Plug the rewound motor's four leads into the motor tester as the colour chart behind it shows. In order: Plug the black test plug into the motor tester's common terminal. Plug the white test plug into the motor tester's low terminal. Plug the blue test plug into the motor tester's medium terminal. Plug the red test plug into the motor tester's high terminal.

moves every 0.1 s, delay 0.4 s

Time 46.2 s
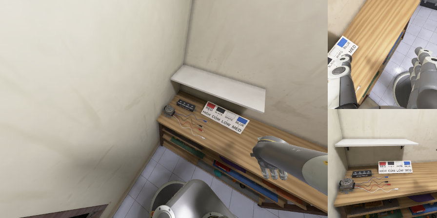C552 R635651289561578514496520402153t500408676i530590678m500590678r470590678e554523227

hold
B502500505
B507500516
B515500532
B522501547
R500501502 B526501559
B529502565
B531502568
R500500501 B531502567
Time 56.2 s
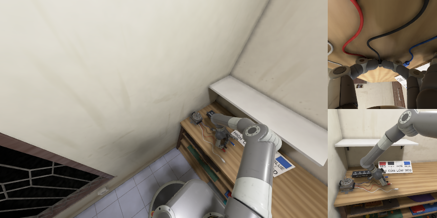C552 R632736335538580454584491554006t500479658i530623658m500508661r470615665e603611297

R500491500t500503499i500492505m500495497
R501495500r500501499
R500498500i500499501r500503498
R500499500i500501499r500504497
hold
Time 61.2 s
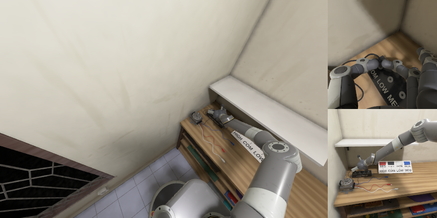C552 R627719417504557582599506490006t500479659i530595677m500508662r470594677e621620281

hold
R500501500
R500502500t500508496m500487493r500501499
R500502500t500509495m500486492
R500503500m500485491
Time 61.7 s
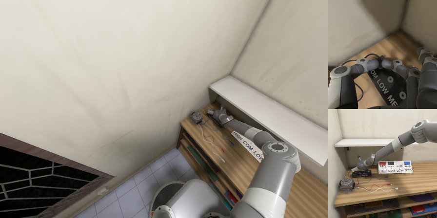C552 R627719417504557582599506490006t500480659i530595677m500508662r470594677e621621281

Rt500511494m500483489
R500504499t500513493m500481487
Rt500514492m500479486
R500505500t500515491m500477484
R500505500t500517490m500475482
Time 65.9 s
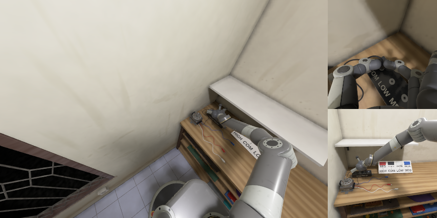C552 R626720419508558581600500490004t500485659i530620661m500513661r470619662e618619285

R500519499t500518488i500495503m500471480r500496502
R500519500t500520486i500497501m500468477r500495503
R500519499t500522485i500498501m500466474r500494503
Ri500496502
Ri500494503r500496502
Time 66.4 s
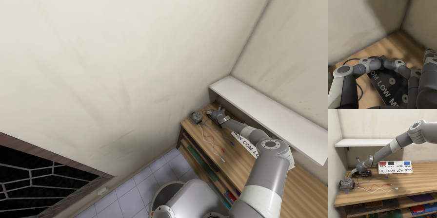C551 R626723420508557582600500490005t500485658i530607671m500513660r470606671e618623285

Ri500495502r500496502
R500518499i500496502r500496502
R500512500i500496502
R500505500i500495502r500498501
R500501500
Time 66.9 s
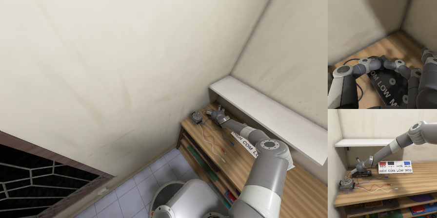C551 R627723420508557582600500490005t500485658i530601674m500513660r470600674e618623286

R501499500
R501498500
hold
Rt500521486m500468476r500499500
Rt500518488i500498501m500472480r500498501
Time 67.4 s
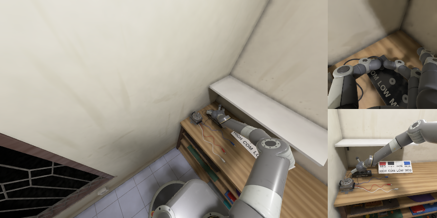C552 R626722419508558581600500490004t500485658i530594676m500512661r470596676e618621285

Ri500499500r500499500
R500500501t500512491i500507497m500480486r500507496
Rt500499498i500520489m500497495r500517491
R500500500t500491499i500521488m500510499r500522487
R500500499t500489500i500520487m500512500r500519487
R500500497t500489501i500514489m500513502r500512490
R499498496t500494500i500510492m500506501r500509492
R499495493t500498500m500501500
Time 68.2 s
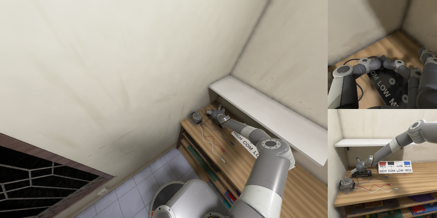C552 R626722419508558581600500490005t500484658i530606671m500512659r470606671e618621285

R500492490
R500491488
R498491488500499500500t500501500
R499493492
R500496495
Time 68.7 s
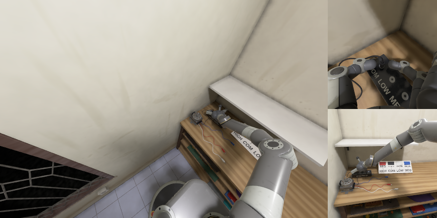C552 R626721417508558581600500490028t500474657i530624657m500524660r470623658e619619283

R500498498
hold
hold
hold
R499493491498500499500
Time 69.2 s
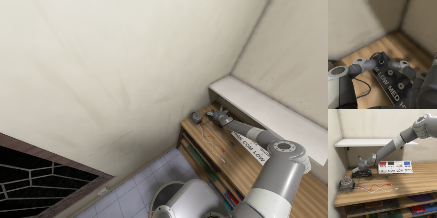C552 R626717412508558581600500491026t500474657i530625657m500524660r470624657e622614279

R498486481495499497500
R497485469490497495500
R496489460485496493500
R496492454482496490500
R496495451479496489500
R497496453479497489500
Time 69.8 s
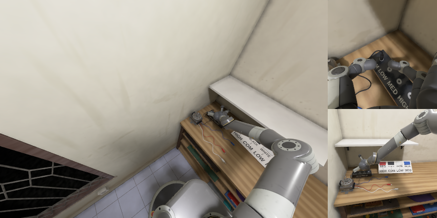C552 R625713406508561578600496492026t500474658i530625657m500524660r470624657e621601279

R498497458481498490500
R498499461482498491500
R497500463482498491500
R496500463481499491500
R496500462480499492500
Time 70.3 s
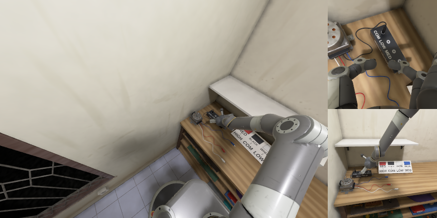C552 R623711383515580558598479503026t500474658i530625657m500524660r470624657e601575286

R496502457478499491500e437502518
R497504451476499491500e440509517
R497504449474498493500e446515516
R495505450474498495500e457518514
R496506450474498497500
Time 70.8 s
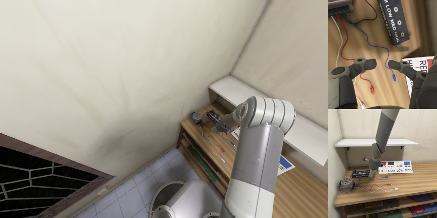C552 R621711358528592527593467517026t500474658i530625657m500524660r470624657e564566298

R497508450474498499500
R497509453474497501500
R497510457476497502500
R498511464480497503500
R498512471484497503500
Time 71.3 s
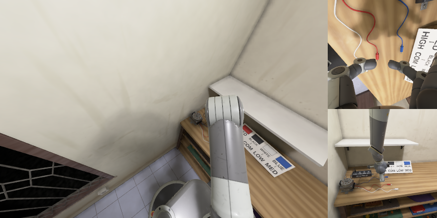C552 R619714333536593489589470534026t500474658i530625657m500524660r470624657e547572303

R499513480489498502500
R499512488494499501500
R499507495
hold
hold
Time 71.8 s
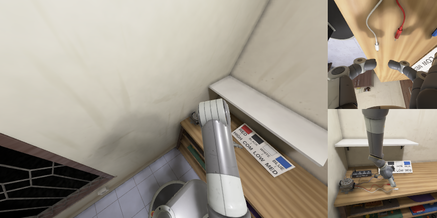C552 R618719310534583456588489547026t500474658i530625657m500524660r470624657e545583308

R500509500
R501518500499499500500
R501523500
R501523501500499500500
R500520500
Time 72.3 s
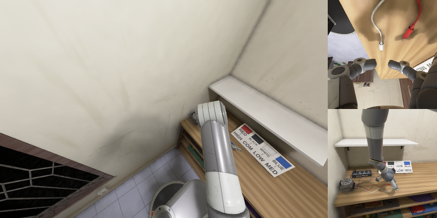C552 R618723307533581452587493548026t500474658i530625657m500524660r470624657e545588310

R500517501501499500500
R500512500
R500508500
hold
Ri500499501
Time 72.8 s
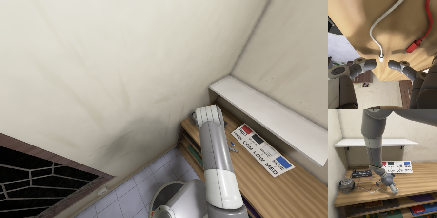C552 R618735308534581452587493550026t500474658i530625657m500524660r470624657e547598313

Rt500499501
Rt500499502
Rt500502502i500498502m500496500
Rt500504501m500495500
Rm500495500
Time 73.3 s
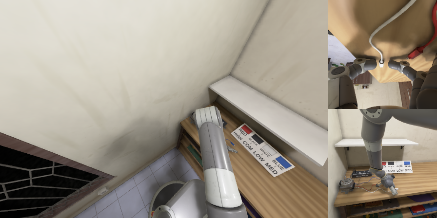C551 R618737308534581453586492550026t500475657i530627655m500524660r470624657e547598313

Rm500495500
Rt500503501m500495500
Rm500495500
Rt500503501m500495500
Rt500503501m500495500
Rt500504501m500495500
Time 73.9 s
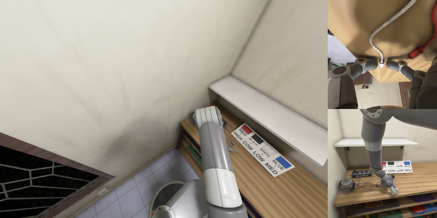C551 R618737308534581453586492550016t500478657i530627655m500517660r470624657e547598313

Rt500504501m500495500
Rt500499500m500499499
R501504500t500501499i500497503m500496497r500498502
Rt500503498i500493506m500494496r500495504
Rt500503499i500490508r500493506
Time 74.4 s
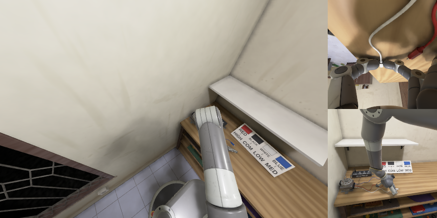C551 R618737308534581453586492550007t500481658i530626655m500511661r470624657e547598313

R500503500i500491508m500494497r500492506
R500500500i500493506r500492506
R500496500i500493506r500492506
R500490499t500504499i500490508m500494497r500492505
R499486498i500488509r500492505
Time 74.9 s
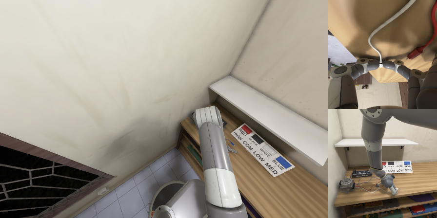C551 R618737308535581453586492550007t500481657i530625657m500511660r470619661e547598313

R500486499i500492506r500492505
R500488500t500503499i500498501m500496498r500493504
R500491500t500502499i500505497r500496502
R500495500i500507495r500502499
Ri500509494r500505497
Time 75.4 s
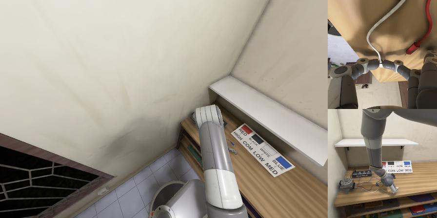C552 R618732307535581453586492550007t500481658i530609670m500510660r470607669e546594312

R501499500r500506497
hold
Ri500503498m500497499r500503498
R500499501t500503498m500496498r500502499
R501492508502501500500t500505497i500499501m500493496r500497502
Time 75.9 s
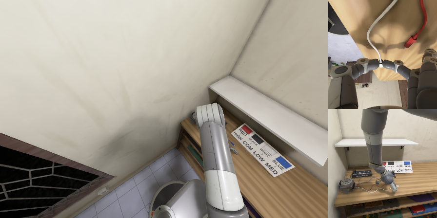C552 R618729308534581453586493550007t500481658i530612667m500510660r470605670e546592311

R502485518505502499500i500496503r500492505
R505483534509503499500i500495503m500492496
R506485547514505498500i500495503r500492504
R507488553520506498500i500496502r500494503
R506491552524507498500t500506497i500493504m500490495r500495502
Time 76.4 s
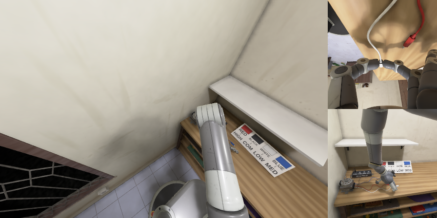C552 R618727310534582454587492549007t500481658i530615666m500511660r470608669e546589310

R506493546525507498500t500507497i500492505m500489494r500496502
R506495540526507499500t500508496i500492504m500487493
R505496534527507499500t500509495m500486491r500498501
R504497530527507499500t500510494i500497502m500485490
R503497528527506500500i500495502m500484490
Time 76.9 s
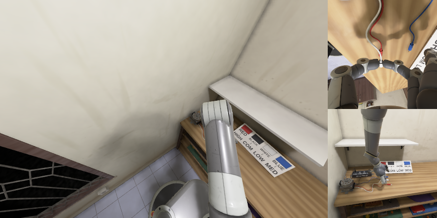C552 R621720337534592480591474533006t500481658i530606671m500510661r470597675e550581308

R503498526527506500500i500496502
R504498525527506500500i500498500
R503499524526505501500i500499500
R503498525527505501500
R504499526528504501500
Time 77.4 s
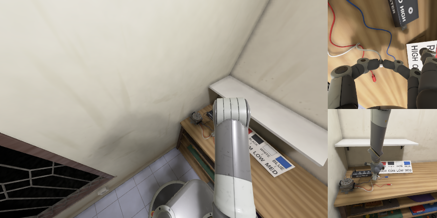C552 R624718356535591521593463505006t500481658i530597676m500510661r470595676e561573302

R504499529528503502500
R504498532527502503500e547530491
R505497540526498506500e546536490
R506497546524494508500e546540488
R508497543516491510500e541532484
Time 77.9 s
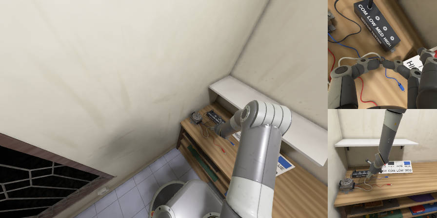C552 R627717371539572558592468478006t500481658i530595676m500510661r470595676e587577296

R507497536506489511500e539524478
R505496532501488511500e543527472
R505498526499489510500e538527472
R505500521496490509500e533530474
R502503517496491507500e529535475
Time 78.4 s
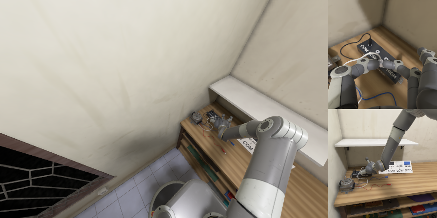C552 R630714394525550583597490476006t500481658i530595676m500510661r470595676e608594289

R504506512496493505500
R505507506497496504500
hold
Rt500510495i500499501m500485491r500499500
R499499500t500507497m500490494
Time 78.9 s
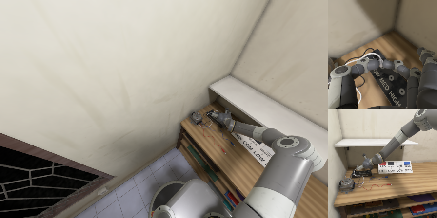C552 R632714407502556583600505494006t500481658i530595676m500510661r470595676e624610277

R500500500t500506497m500491495
hold
Rt500506497
hold
R500502500
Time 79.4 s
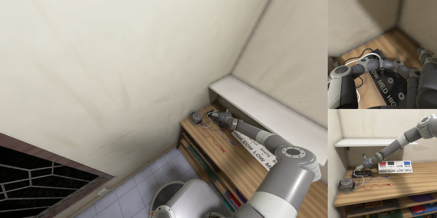C552 R633716408499558582600508496006t500481658i530595676m500511661r470594676e627615274

R500505500499500500500
R500506500
R499506500
R499505499
R500504500
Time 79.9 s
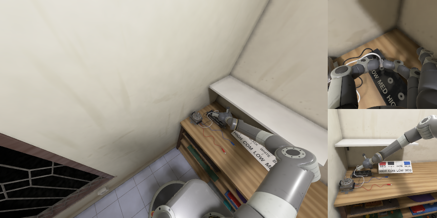C552 R633717408499558581600508496006t500481658i530594677m500511661r470594676e627616274

R500503500
R500502500
hold
hold
R501501500i500501499m500490494r500501500
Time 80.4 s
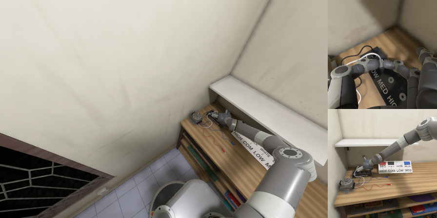C552 R633719408499558581600508496006t500481658i530594677m500510661r470594676e627618274

R501502500500501499500t500508496m500488493
R500503499
R500502500500500500500t500509495m500486492
R500503500t500508496m500487493
R500504500t500510495m500485491
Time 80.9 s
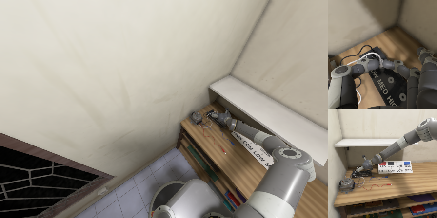C552 R633720408500558581600507495005t500482658i530594676m500510661r470595676e626617275

R500504500t500511494m500483490
R500504500t500513493m500481488
R500503500t500514492m500479486
R500504500t500516491m500477484
hold
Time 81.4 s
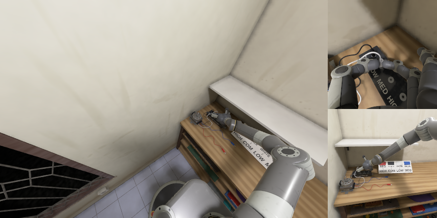C552 R633721408500558581600507495005t500482659i530595676m500509661r470595676e626618275

Ri500499500
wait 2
R499502500499500496500t500514492i500503499m500479486r500502499
R499500500499500492500t500508495i500513494m500490493r500514493
R500499501t500501498i500522488m500503498r500524486
R500498501500500498500t500498499i500521487m500508499r500522486
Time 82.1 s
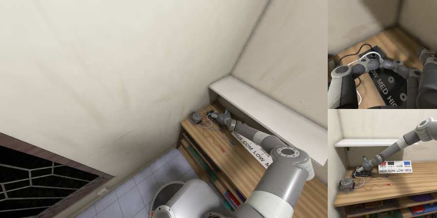C551 R633721408500558581600507495005t500482659i530594676m500510661r470595676e626618275

R501498501i500516489m500509500r500517487
R499498502i500511491m500507501r500507494
R498499503i500507494m500502500r500505496
R499499503r500503497
Ri500504497m500499500
